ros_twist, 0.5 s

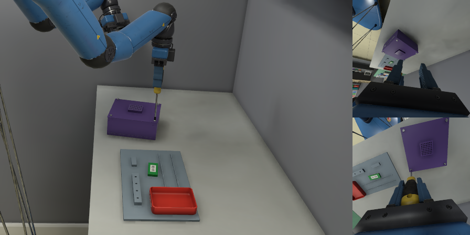R 573 33 216, 0 0 -100, 55 83 0, 31. L 586 331 251, 13 -59 -80, 99 8 11, 44. Base. Camera -184 -1237 735, 51 76 -40, 85 -51 11

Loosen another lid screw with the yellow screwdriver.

right_twist: {linear: {x: -0.002, y: -0.006, z: 0.000}, angular: {x: 0.00, y: -0.01, z: 2.15}}
right_gripper: {position: 0.000}
left_twist: {linear: {x: 0.000, y: 0.000, z: 0.000}, angular: {x: 0.00, y: 0.00, z: 0.00}}
left_gripper: {position: 0.044}
cmd_vel: {linear: {x: 0.000, y: 0.000}, angular: {z: 0.000}}
